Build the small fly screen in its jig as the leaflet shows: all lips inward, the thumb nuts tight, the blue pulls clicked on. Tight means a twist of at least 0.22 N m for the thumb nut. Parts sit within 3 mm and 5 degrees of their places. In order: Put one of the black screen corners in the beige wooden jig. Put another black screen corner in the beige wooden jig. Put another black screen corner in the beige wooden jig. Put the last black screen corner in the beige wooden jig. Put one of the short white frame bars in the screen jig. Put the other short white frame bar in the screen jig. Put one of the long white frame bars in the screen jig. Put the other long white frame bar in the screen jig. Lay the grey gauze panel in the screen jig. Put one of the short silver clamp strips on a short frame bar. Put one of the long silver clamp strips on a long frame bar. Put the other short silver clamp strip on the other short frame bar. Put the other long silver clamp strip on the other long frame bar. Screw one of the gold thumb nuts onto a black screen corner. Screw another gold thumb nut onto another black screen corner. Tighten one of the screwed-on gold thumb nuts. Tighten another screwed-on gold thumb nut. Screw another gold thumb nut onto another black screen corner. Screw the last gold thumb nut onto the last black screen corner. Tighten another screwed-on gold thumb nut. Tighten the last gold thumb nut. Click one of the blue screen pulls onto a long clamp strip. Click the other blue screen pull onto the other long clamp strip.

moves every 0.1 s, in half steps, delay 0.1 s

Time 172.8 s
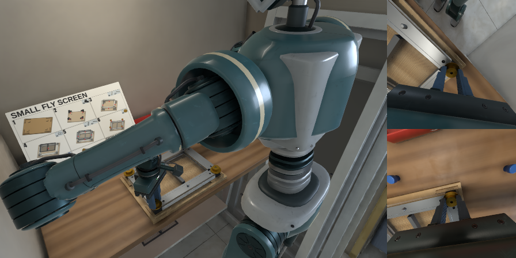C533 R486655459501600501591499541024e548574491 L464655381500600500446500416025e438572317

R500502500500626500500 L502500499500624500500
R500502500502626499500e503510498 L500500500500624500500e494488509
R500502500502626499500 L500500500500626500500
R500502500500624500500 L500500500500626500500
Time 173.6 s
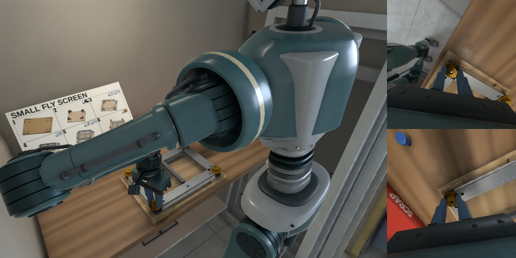C533 R486656459501600501520501402024e550581490 L464655381499600500430499571025e436569320

R498502501501626502500 L500500500500626500500
R498502501503626500500 L500500500500626500500e493484510
R498502501502624499500 L500500500500624500500
R498502501502624499500 L500500500500624500500
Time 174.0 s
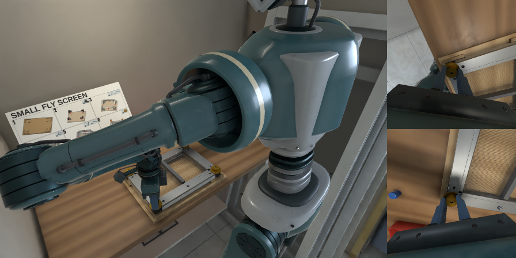C533 R486656459501600501428501431024e552586489 L464655381499600501523500597025e435566321

R498502501502626499500 L500500500500624500500
R498502501502626499500 L500500500500626500500
R498502501502626499500 L500500500500626500500e495486513
R500502503502624499500 L500500500500626500500
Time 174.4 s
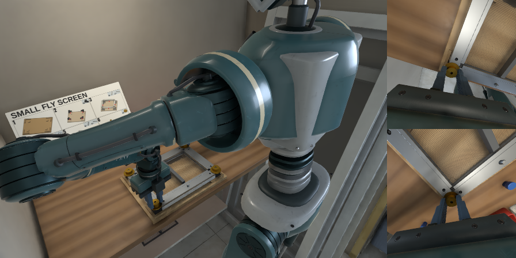C533 R486656459501600501400501503024e554591487 L464655381499600501585500552025e434564323

R501502502500616500500 L500500500500616500500
R501502502500576500500 L500500500500574500500
L500500500500530500500
R500502500502506499500
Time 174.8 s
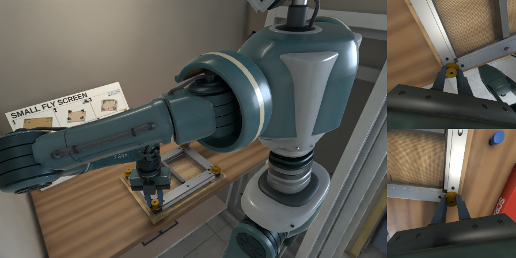C533 R486656459501600501417500555024e555594486 L464655381500600501600500499025e433562324

hold
R500502500500500500500
R498502501500498500514 L500500500500500500515
R500502500500500500512 L500500500500500500510
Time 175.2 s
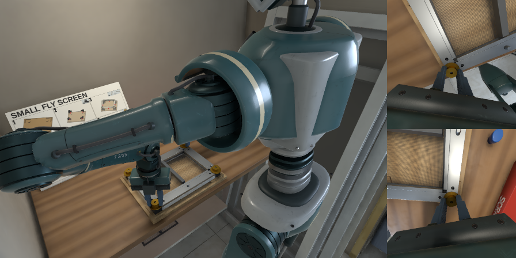C533 R486656459501600501417500556025e555594485 L464655381499600501600501499027e434562324

R500500500
hold
R500498500500490500500 L500500500500492500500
R500498500500448500500 L500498500500450500500
